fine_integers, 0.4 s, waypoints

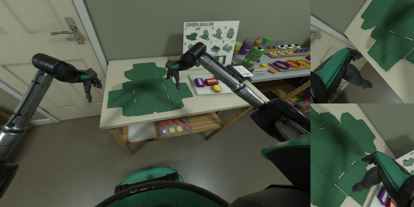R 569 -213 81, -9 -6 -99, 96 26 -10, 91, tips 15 -7 125, 21 98 127, 4 101 125, -12 101 122, -28 100 104. L 549 204 87, -8 8 -99, -96 25 10, 90, tips 15 6 124, 21 -97 126, 4 -100 125, -12 -101 122, -27 -97 106. Base. Head -11 45. Camera 138 -16 477, 59 -14 -79, -19 -98 3
56879,-21284,8116,-18911,-24636,1631,9118,1519,-668,12455,2067,9755,12665,401,10144,12548,-1238,10064,12163,-2818,10003,10422,54866,20440,8748,19048,-24676,-1744,8974,1496,603,12424,2078,-9727,12569,402,-10014,12546,-1246,-10067,12169,-2693,-9683,10608,0,0,0,-1931,7833

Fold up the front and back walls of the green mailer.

60311,-26952,6432,-18025,-25201,2092,7326,1516,257,12477,2059,9224,12560,402,9134,12546,-1236,9406,12162,-2777,9716,10638,60155,13709,6662,18222,-25300,-2006,7410,1495,-181,12431,2079,-9121,12541,403,-9220,12544,-1243,-9175,12165,-2785,-9174,10856,-5,4,0,-1922,7833
